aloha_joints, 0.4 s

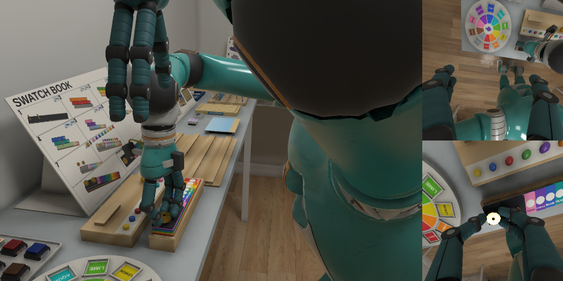R joints 129 29 -75 97 100 -91 -153, 410 92 72, 0 0 -100, -35 -94 0, 19, tips 0 -18 146, 12 18 146, -12 18 147. L joints 170 85 -92 103 -47 116 -30, 375 250 346, 0 0 -100, 0 -100 0, 126, tips 0 75 145, 12 -74 147, -12 -74 147. Torso joints 337. Base. Camera 266 624 431, 9 -93 -36, -99 -10 0
[2.968, 1.490, -1.598, 1.791, -0.820, 2.018, -0.527, 1.00, 0.000, 0.075, 0.145, 0.012, -0.074, 0.147, -0.012, -0.074, 0.147, 2.253, 0.501, -1.308, 1.688, 1.747, -1.585, -2.669, 0.15, 0.000, -0.018, 0.146, 0.012, 0.018, 0.146, -0.012, 0.018, 0.147, 0.337, 0.000, 0.000, 0.000]

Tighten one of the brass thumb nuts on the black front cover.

[2.966, 1.492, -1.600, 1.795, -0.821, 2.015, -0.527, 1.00, 0.000, 0.075, 0.145, 0.012, -0.074, 0.147, -0.012, -0.074, 0.147, 2.257, 0.504, -1.318, 1.690, 1.751, -1.575, -2.546, 0.01, 0.000, -0.010, 0.142, 0.012, 0.013, 0.145, -0.012, 0.012, 0.144, 0.338, 0.000, 0.000, 0.000]
